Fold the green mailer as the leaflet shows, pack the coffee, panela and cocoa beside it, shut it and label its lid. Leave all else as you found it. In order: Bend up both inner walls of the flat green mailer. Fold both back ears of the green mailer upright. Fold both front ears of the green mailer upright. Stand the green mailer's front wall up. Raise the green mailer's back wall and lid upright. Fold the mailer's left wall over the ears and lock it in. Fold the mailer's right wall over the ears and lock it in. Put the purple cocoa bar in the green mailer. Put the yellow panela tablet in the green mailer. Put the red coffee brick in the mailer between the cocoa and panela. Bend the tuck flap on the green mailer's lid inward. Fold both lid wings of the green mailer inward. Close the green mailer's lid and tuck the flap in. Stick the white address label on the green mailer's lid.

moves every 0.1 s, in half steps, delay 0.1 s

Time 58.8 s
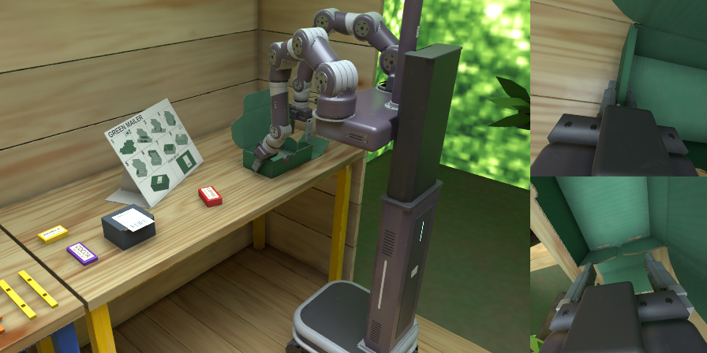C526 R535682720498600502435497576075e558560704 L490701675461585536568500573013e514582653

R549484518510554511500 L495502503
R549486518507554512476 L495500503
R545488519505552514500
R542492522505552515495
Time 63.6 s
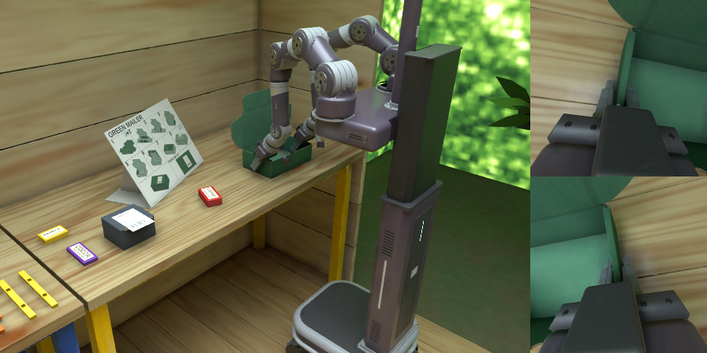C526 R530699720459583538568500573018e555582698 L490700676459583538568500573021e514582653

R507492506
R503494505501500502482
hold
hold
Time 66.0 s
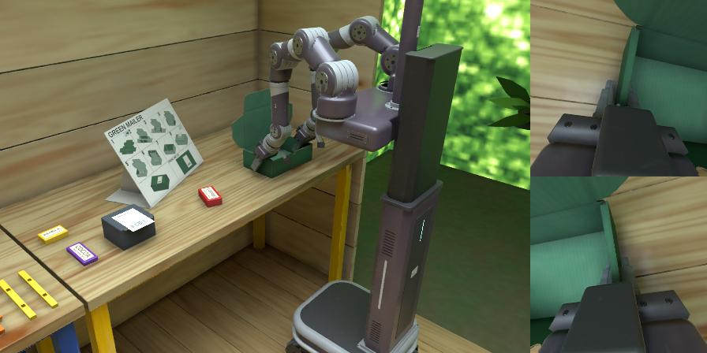C526 R531700720462585537569500572014e555582699 L490700676460584537568500573021e514583653

hold
R497514503505498505511 L499510498503500503504
R499504504505498505533 L499502498503500503526
R500472500 L503470495
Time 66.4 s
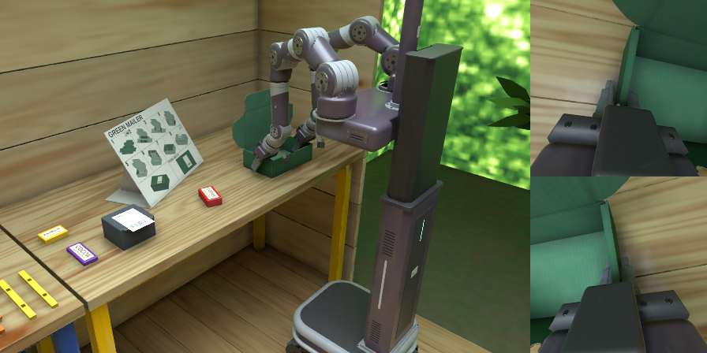C526 R531700720462585536569500572037e555582699 L490700676461584537568500573039e514582653

R503434495507498506504 L508432492503502505504
R509408488 L513408487
R519406480501500502503 L518410477501500502503
R527406484497500497500 L510428457493500494500
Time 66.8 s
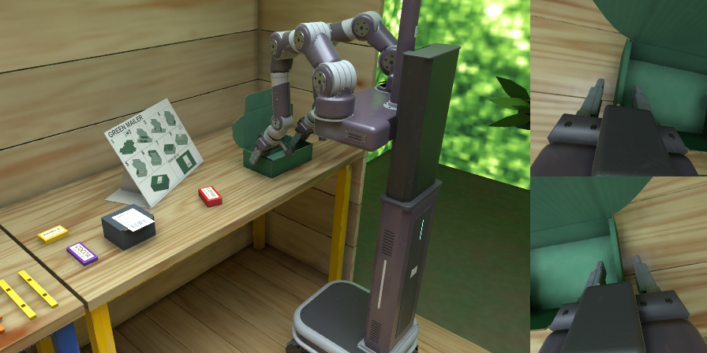C526 R532689719460583538568500573051e557571697 L491689675460583538569500573051e516571651

R535406490492500490503 L499450434485498484500
R543406492487500485500 L490468411477498476500
R547404493482500481503 L488480396472500471505
R551402492477500482500 L488482388471498468500
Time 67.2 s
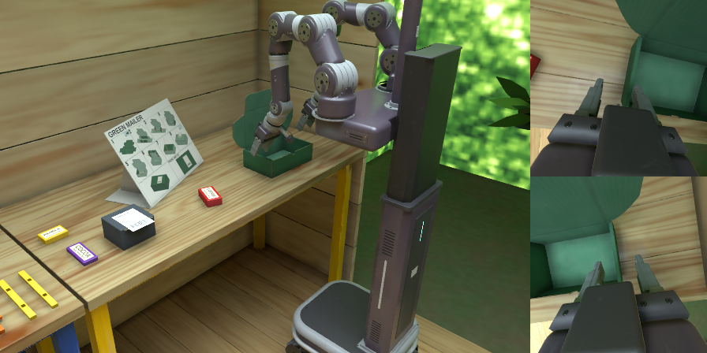C526 R541666717467589532568499573060e569543694 L492677659471592527568500573059e509553639

R551410492477498484500 L488482394470498470500
R536442496484498490500 L493486433480498481500
R516478502493500494500 L498494473
R503498503 L499500496
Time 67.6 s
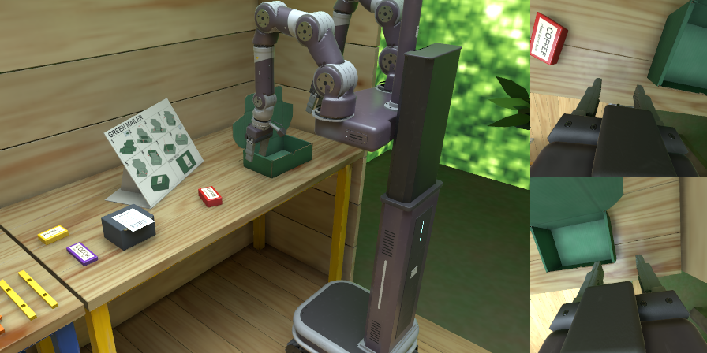C526 R549651715474594520567503574060e579530691 L490674642487598512568500574059e503548631

hold
hold
hold
R507494497500500500504 L502498492498500500503
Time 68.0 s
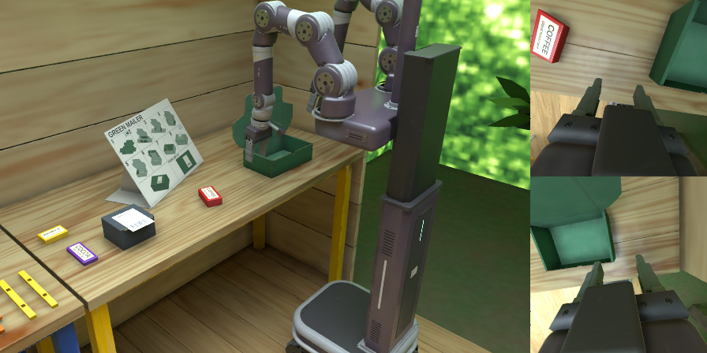C526 R549651716476595519568502574060e579530691 L490674642488599511567500574059e503548630

R511484496499500498500 L498496481495500497500
R513476497497500495500 L496494472494500492500
R515472497496500493500 L497494468492500490500
R515472495494500492500 L497494468492500492500
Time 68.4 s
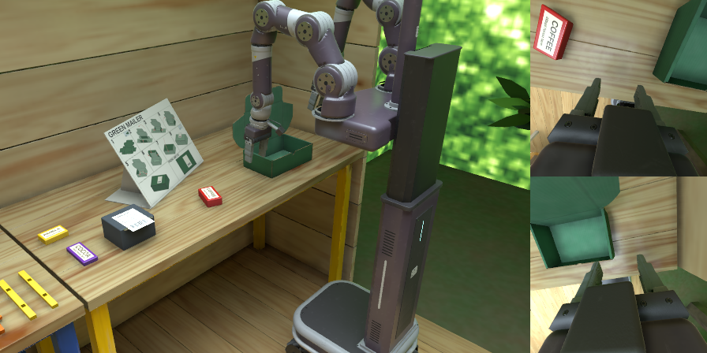C526 R550648716477596518568502574064e582527690 L490673638491599508568500574062e502547628

R517474498495500495500 L499494469492500492500
R520474503496500493500e502488500 L497494468492500490500e478494489
R518470500493500494503 L497494470492500492500
R520462494492500492500 L498496483
